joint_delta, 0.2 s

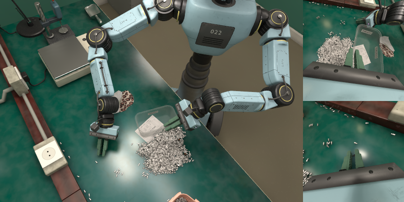R joints 61 57 -77 84 42 -38 -134, 620 -389 15, 73 0 -68, 0 -100 0, 11. L joints 69 12 -72 90 -118 55 14, 504 -134 135, 32 -67 -67, -88 -48 6, 7. Torso joints 188. Camera 915 -177 957, -53 -4 -85, -17 98 6

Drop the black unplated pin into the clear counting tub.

R500499500500500499500489 L500500500500500499500493
